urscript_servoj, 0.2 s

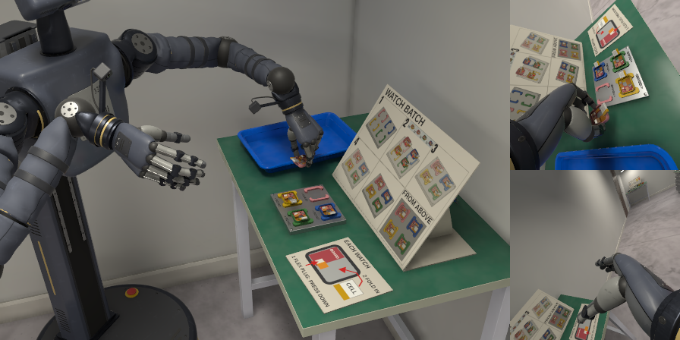R joints 59 52 -34 141 33 -89 128, 514 -168 395, 66 65 -38, 72 -70 5, 96, tips 15 -12 123, 21 106 124, 4 106 125, -13 107 122, -28 104 102. L joints 42 69 -45 111 64 -67 7, 510 341 92, -6 18 -98, -88 45 13, 21, tips 15 -22 124, 15 -70 125, 7 -45 63, -10 -43 56, -22 -42 51. Torso joints 668. Base. Camera 1053 -898 933, -41 73 -54, 88 47 -4
servoj([1.0347, 0.9084, -0.5866, 2.4643, 0.5752, -1.5522, 2.2427]) # right
rq_move(0) # right
set_thumb([0.015, -0.012, 0.123]) # right
set_index([0.021, 0.106, 0.124]) # right
set_middle([0.004, 0.106, 0.125]) # right
set_ring([-0.013, 0.107, 0.122]) # right
set_little([-0.028, 0.104, 0.102]) # right
servoj([0.7374, 1.1968, -0.7875, 1.9315, 1.1149, -1.1616, 0.1221]) # left
rq_move(200) # left
set_thumb([0.015, -0.022, 0.124]) # left
set_index([0.015, -0.070, 0.125]) # left
set_middle([0.007, -0.045, 0.063]) # left
set_ring([-0.010, -0.043, 0.056]) # left
set_little([-0.022, -0.042, 0.051]) # left
set_torso([0.668])
set_base([0.000, 0.000, 0.0000])

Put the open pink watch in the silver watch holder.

servoj([1.0329, 0.9096, -0.5866, 2.4641, 0.5749, -1.5500, 2.2428]) # right
servoj([0.7355, 1.0947, -0.7928, 1.9526, 0.8396, -1.2609, 0.5504]) # left
rq_move(239) # left
set_thumb([0.017, -0.040, 0.120]) # left
set_index([0.017, -0.053, 0.120]) # left
set_middle([0.007, -0.045, 0.064]) # left
set_little([-0.021, -0.041, 0.051]) # left
set_base([0.000, 0.000, -0.0003])
